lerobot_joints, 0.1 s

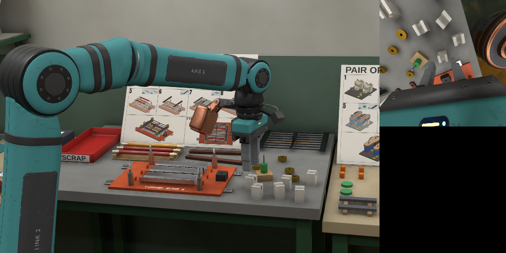R joints 16 6 98 0 76 -109, 686 -180 68, 0 0 -100, -100 -6 0, 37. Camera -598 -880 598, 79 54 -28, 55 -83 -4
{"j1.pos": 16.1, "j2.pos": 5.6, "j3.pos": 97.8, "j4.pos": 0.0, "j5.pos": 76.3, "j6.pos": -109.4, "grip.pos": 34}

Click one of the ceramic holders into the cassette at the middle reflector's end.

{"j1.pos": 16.1, "j2.pos": 5.6, "j3.pos": 98.2, "j4.pos": 0.0, "j5.pos": 75.9, "j6.pos": -109.4, "grip.pos": 34}
